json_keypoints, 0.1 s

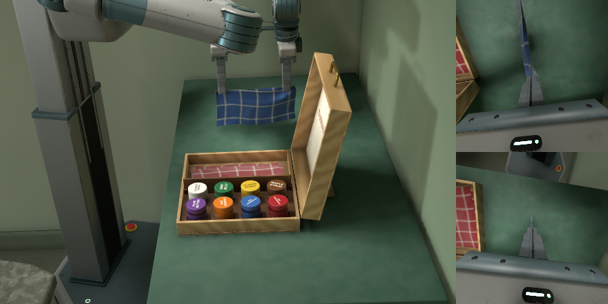R 355 103 941, 0 0 -100, -22 97 0, 2. L 547 146 942, -2 11 -99, -23 97 11, 2. Base. Camera 811 -1515 1751, -23 82 -52, 97 24 -5
{"right": {"points": [355.4, 103.4, 1061.3, 357.6, 92.8, 941.3, 352.8, 114.0, 941.3]}, "left": {"points": [548.9, 132.6, 1060.8, 544.4, 156.3, 942.7, 549.3, 135.2, 940.3]}, "base": [0.0, 0.0, 0.000]}

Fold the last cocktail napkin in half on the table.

{"right": {"points": [326.5, 100.8, 1058.5, 328.3, 90.6, 938.5, 323.7, 110.7, 938.5]}, "left": {"points": [520.7, 128.4, 1057.6, 515.3, 153.3, 939.8, 520.1, 132.5, 937.2]}}
